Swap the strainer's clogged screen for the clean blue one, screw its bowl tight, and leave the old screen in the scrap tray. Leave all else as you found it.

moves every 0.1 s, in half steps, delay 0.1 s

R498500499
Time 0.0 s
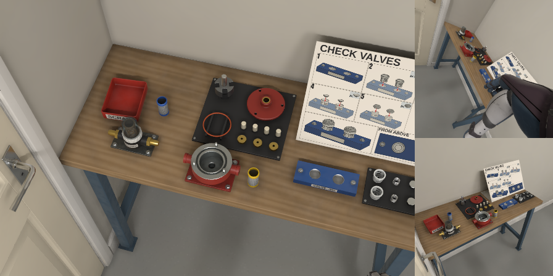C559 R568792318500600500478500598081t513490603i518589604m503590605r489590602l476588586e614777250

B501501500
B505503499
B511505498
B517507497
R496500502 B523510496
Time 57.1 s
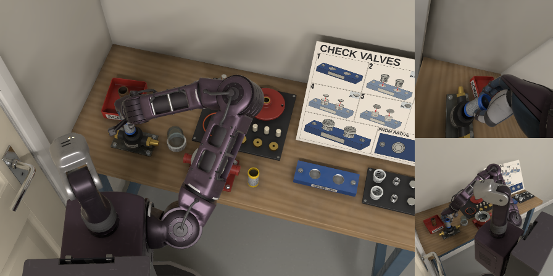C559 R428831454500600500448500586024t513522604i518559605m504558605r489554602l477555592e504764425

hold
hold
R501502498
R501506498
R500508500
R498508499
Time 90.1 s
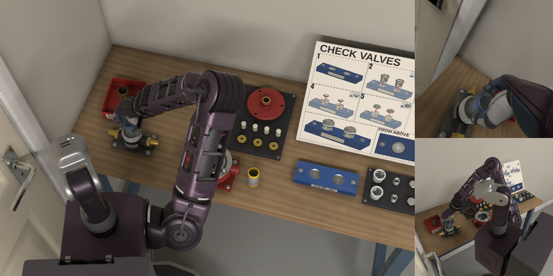C559 R429836454500600500415500552039t512515604i519567605m503566606r489559602l477561591e493749419

R497500498498536499500t505531490i498480496e534532517
R497500498500562500500e553564535
R497500501502586501500e529562541
R497500501502598501500
R496500500500604500500t503532489i499478495
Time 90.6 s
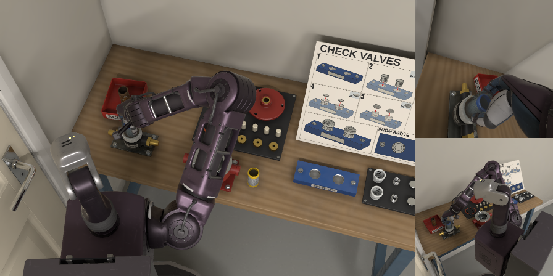C559 R429836454500600499445500583039t513515605i518567606m503566606r489559602l477561591e498757424

R496500500500606500500e402476514
R496500500501606498500e389470504
R497500501499608497500e388476499
R497500501499608497500e388476487
R497500501499608497500e398486486
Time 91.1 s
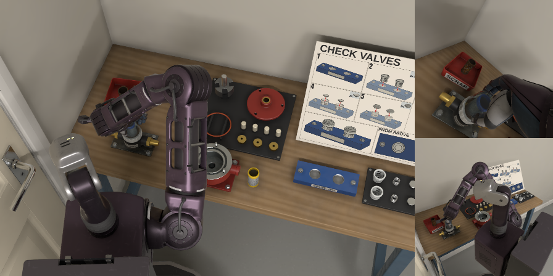C559 R428836454499600500545500590039t512514604i517567605m503566606r489559602l477561591e475753427

R497500501500608500500
R500500500500606500500e433514501
R500500500498598499500e430504487
R498498499498562499500i499480496
R497498498500524500500
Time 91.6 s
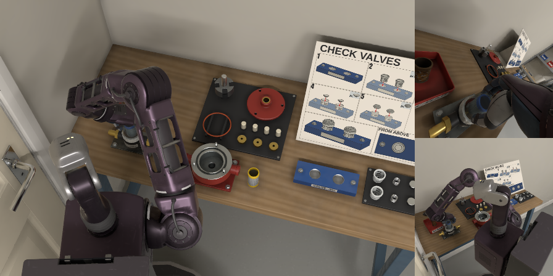C559 R428836455500600500598500520039t512514604i517567605m503566606r489559602l477561591e453753425

hold
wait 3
Rt502517497i500489499m501494499
R498498499500496500500t499500500i500499500m500499500
R498498499500494500500t500498500i500502500m500502500r500502500l500502500
R498500499500486500500t500496500i500504500m500504500r500505500l500505500
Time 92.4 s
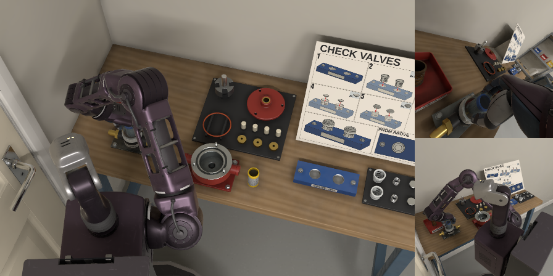C559 R428836455500600500599500516041t512514604i518568606m503567606r489559602l477561591e451753424

R499500497500452500500t500490499i500508499m500508499r500512500l500512500e539500513
R501500498500416500500t500491499i500508499m501508499r500512500l500509500e567500518
R501500498499400502500t501495500i500502500m501503500e562486498
R499500497500396500500t501500500i500497500m501499500l500501500
R499498494500394500500m500497500l500501500
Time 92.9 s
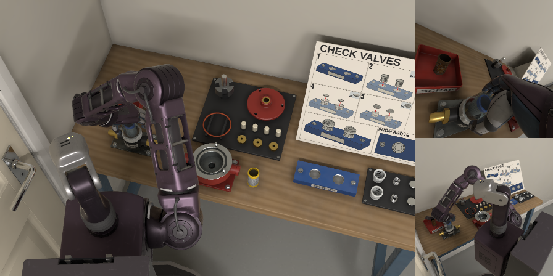C559 R428837455500600500577500563059t512504604i518576605m503575605r489572603l477572592e461752426

R499498497500394500500t500502500e599508507
R501500498500396500500m500499500l500501500
R502500501499396502500l500501500
R501500498499396502500l500501500
R501500498499396502500e607544494
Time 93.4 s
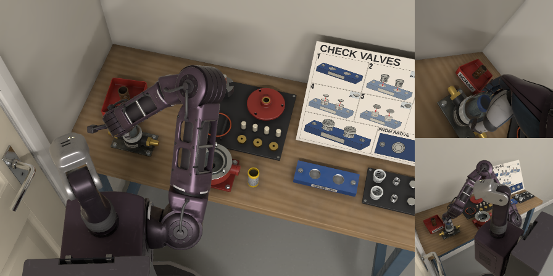C559 R428836454500600500491500600054t513506604i518572605m503572605r489573602l477574592e485753425

R500500500500404500500e594552497
R501500503500414500500
R499500502499422502500
R496498502501430503500e531532503
R498498503502434501500e543572517
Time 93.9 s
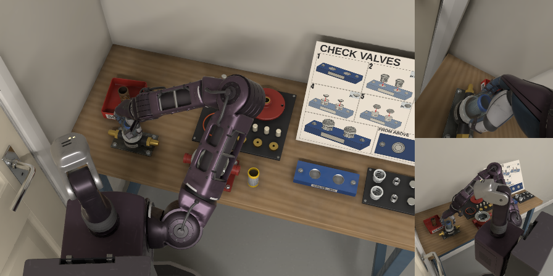C559 R429836454501600499420501559054t513506604i518572605m503572605r489573602l477574592e504761424

R502500501500430500500
R502502501500418500500
R498500499500408500500
R497500498500400500500e471566539
R497500498500396500500
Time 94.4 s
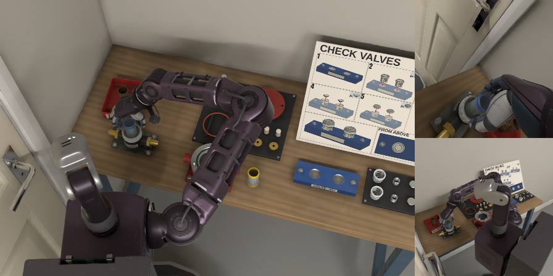C559 R429836455500600500400500503054t513506604i518572605m503572605r489573602l477574592e510782430

R497500501500394500500e433530541
R497502501500400500500e423498533
R497500498500436500500
R497498498501476498500
hold
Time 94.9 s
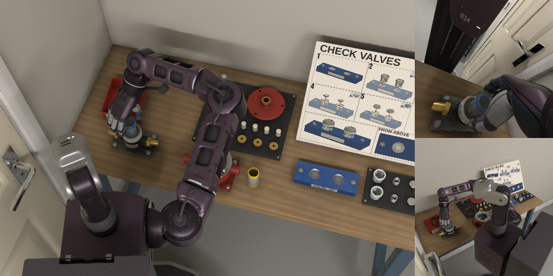C559 R428836455499600499438499422054t513506604i518572605m503572605r489573602l477574592e496788439

hold
R498500499501502498500t500507500i500493500m500494500r500494500l500494500
R498500499501504498500t500513500i500487500m500488500r500488500l500488500
R499500497500508500500t500508500i500491500m500491500r500492500l500493500e504492498
R499500497500516500500t500508500i500497500m500500499l500498500
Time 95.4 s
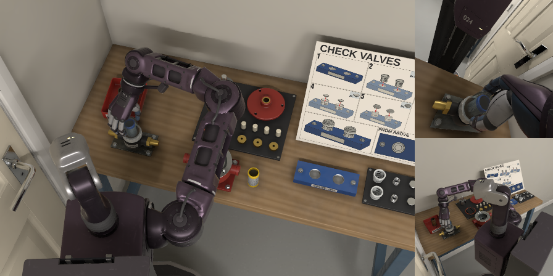C559 R429836455500600500438500421044t513511604i518568605m503567605r489568603l477568592e495787439

R500500500501550498500t502522495i499490498m500498498
R500500500501588498500t504535489i499483497m500494498e563474466
R499500497502606501500t505535488i499480496m500491498
R498500496502608501500t505536487i499476494m500487497r500497500l500496500e550440453
R495500497500600500500i499475494m501486497r500496500
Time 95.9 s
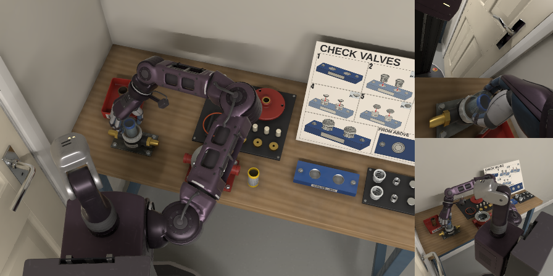C559 R429836455501600500406501466039t512516604i518568605m503568605r489564603l477566592e506782433

R495500497500596500500e482390456
R495500497499576502500t505536486m501488497
R495500497499552502500
R496500500500536500500
R496500500501532498500e432432472
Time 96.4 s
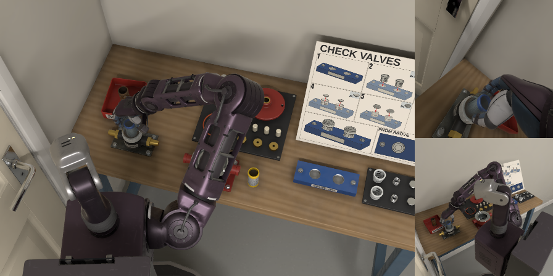C559 R429837454500600500408500539039t511515604i518567605m503566605r489560602l477562592e501757422

R497500498501530498500e455460482
R497500498500530500500
R498500499500532500500t508535487i499477495
R496500500500546500500e536544525
R496502500500572500500e519548533
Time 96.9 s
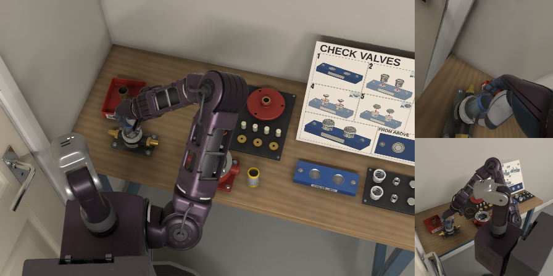C559 R429837454500600500423500563039t511516604i518567605m503567605r489560602l477562592e495751420

R496500500500596500500
R494500501501608498500
R493500500501610498500e405486521
R494500501501610498500
R494500501501600498500e397482502
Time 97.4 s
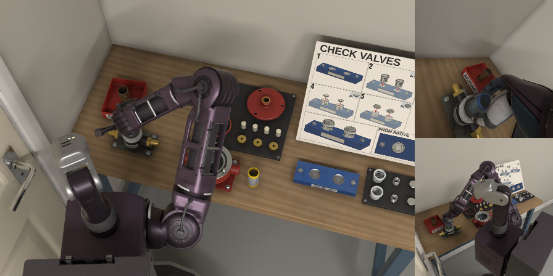C559 R429837454500600499494501600039t513515604i518568605m503567605r489560602l477562592e487755426

R494500501501572498500
R496500502501548498500
R496500502500538500500e462498500
R497500501498538499500e458490493
R497500501499536497500e457490490
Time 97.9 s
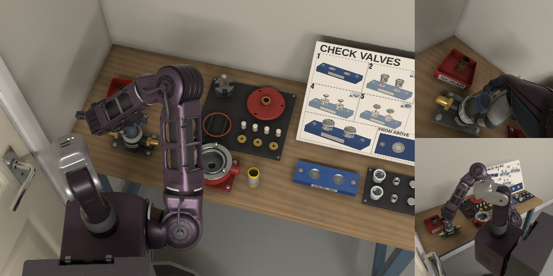C559 R428837454499600500553500585039t512515604i519567605m504566605r489560602l477562592e470752427

R497500501499536497500t508534488i498478495m500489498e460496492
R497500501500538500500
R499500502500534500500t510533488
R500500500500524500500e492512509
R500500500500518500500t512532489i498479495
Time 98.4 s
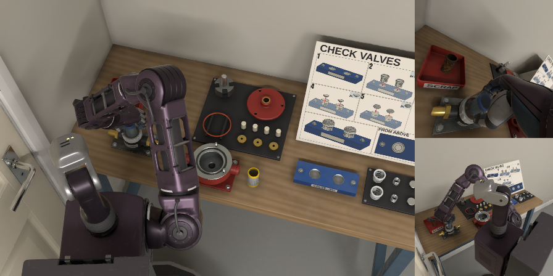C559 R428837455500600500577500564039t509516604i519567605m504567605r489560602l477562592e461751425

R500500500498514499500
R500500500498514499500e497510508
R500500500500514500500
R500500500500514500500t513532489m499488497
R500500500500514500500
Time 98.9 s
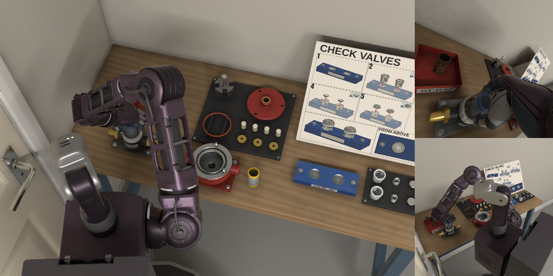C559 R428837455500600500584500554039t509515604i519567605m504567605r489560602l477562592e461753427

R500500500500514500500
R500500500500514500500t515532488e489498495
R500500500500498500500e500500500
hold
Rt517533488i497480495
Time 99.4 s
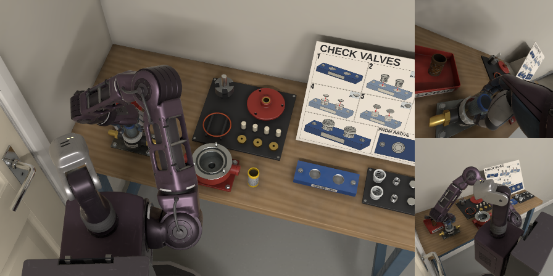C559 R428837455500600500587500549039t508515604i520566605m504567605r489560602l477562592e459753427

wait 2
Rt512524494i498486498m500492499
Rt504507500i499496500m500498500
Rt500499500i500501500m500501500r500501500l500501500
R498500499t500497500i500503500m500503500r500504500l500504500
Rt502495500i500506500m500505500r500507500l500507500
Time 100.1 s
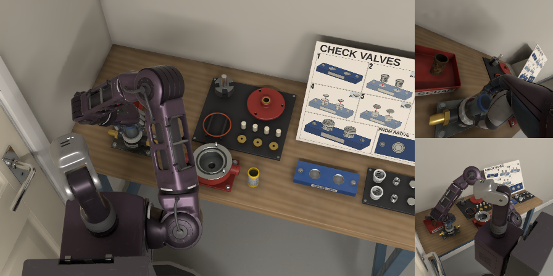C559 R428837455500600500586500550043t508512604i519567605m504568606r489560603l477562592e460754427

Rt504483499i499515499m500515499r500517500l500516498
Rt504486500i499512500m500511500r500516500
Rt503491500i499505500m500505500
Rt501499500l500503499
Rt500502500
